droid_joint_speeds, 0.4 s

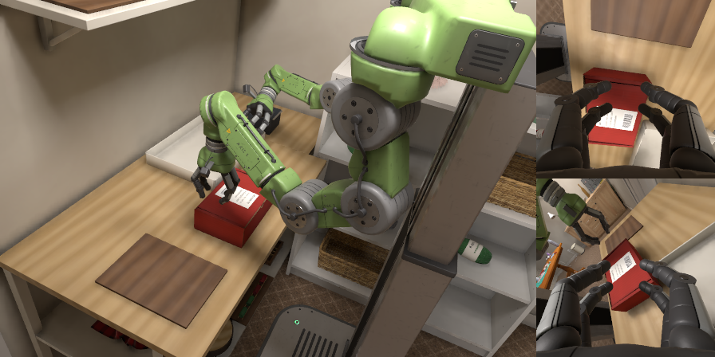R joints 31 -2 71 15 121 -151 82, 480 -211 205, 1 90 -44, 76 -29 -58, 40, tips 18 -28 147, 18 28 147, -18 28 147, -18 -28 147. L joints -19 -19 59 77 69 -158 -86, 432 75 168, 0 -1 -100, 99 11 0, 40, tips 18 28 147, 18 -28 147, -18 -28 147, -18 28 147. Torso joints 745. Base. Camera 43 831 854, 25 -77 -59, -91 -39 13

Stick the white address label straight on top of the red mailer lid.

[0.00, 0.00, 0.00, 0.00, 0.00, 0.00, 0.00, 0.69, 0.000, 0.000, 0.000, 0.000, 0.000, 0.000, 0.000, 0.000, 0.000, 0.000, 0.000, 0.000, 0.29, -0.23, 0.24, 0.03, 0.13, -0.14, -0.07, 0.68, 0.000, 0.000, 0.000, 0.000, 0.000, 0.000, 0.000, 0.000, 0.000, 0.000, 0.000, 0.000, 0.000, 0.000, 0.000, 0.000]
